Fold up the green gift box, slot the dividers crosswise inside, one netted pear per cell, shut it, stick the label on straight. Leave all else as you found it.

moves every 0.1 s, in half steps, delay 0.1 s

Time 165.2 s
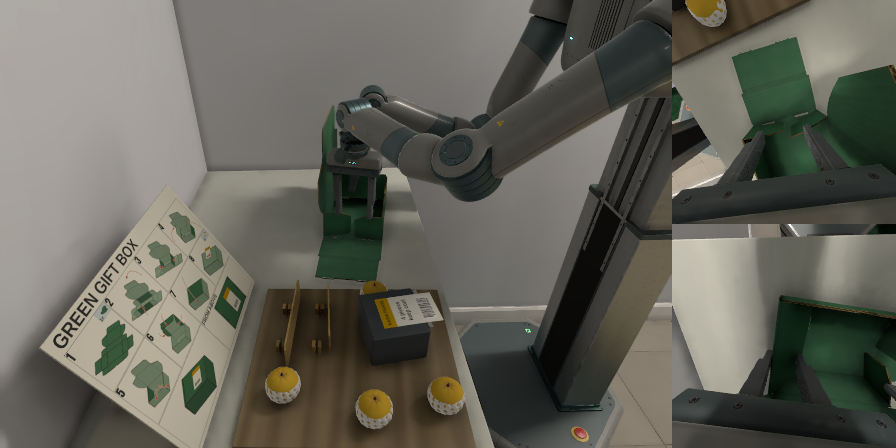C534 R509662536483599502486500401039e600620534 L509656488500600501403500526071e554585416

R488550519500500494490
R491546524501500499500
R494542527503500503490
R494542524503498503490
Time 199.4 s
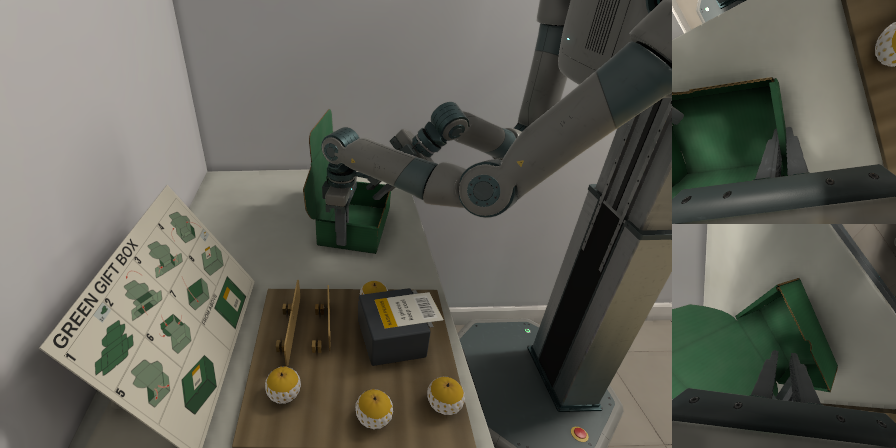C534 R522646501437576513552554434022e633626533 L500669471500600500477500403008e572603425

R517500532552484488500 L496500407
R512500519 L497500424500494500500
L499498450
hold
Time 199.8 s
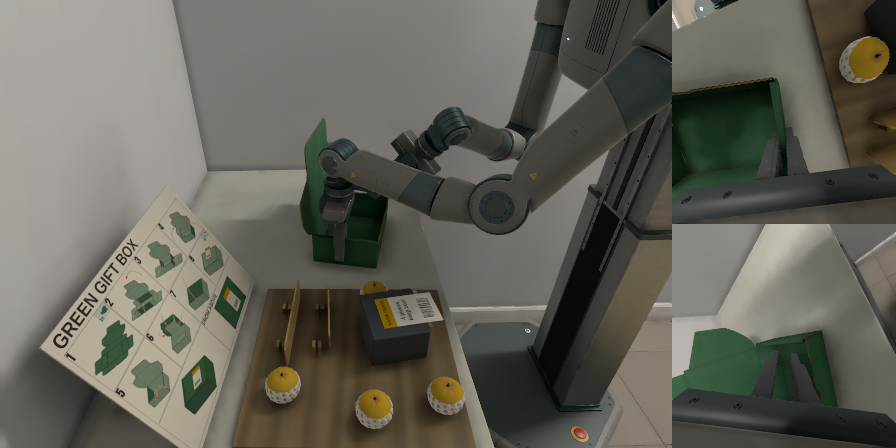C534 R524646505439575526559564451022e629626535 L499669458500600500480500402008e574604416

hold
hold
hold
hold
hold
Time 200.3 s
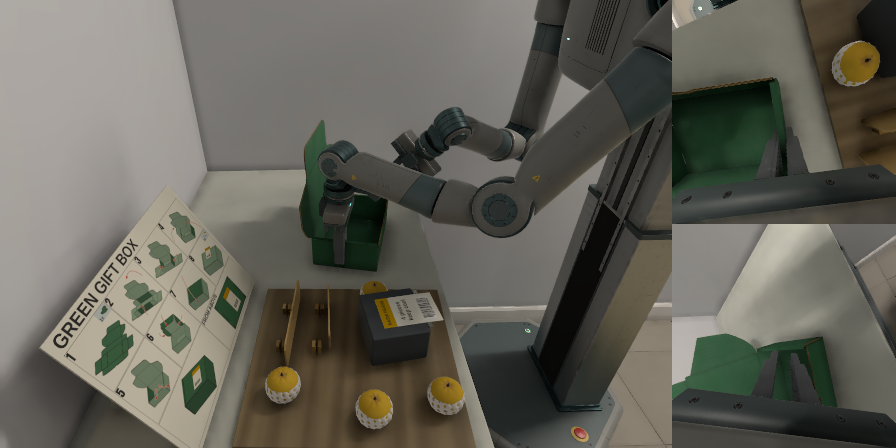C534 R524646505440575526559564451022e629626535 L499669456500600500481500402008e574604415

hold
R504500498
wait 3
L501498499500500500517
hold
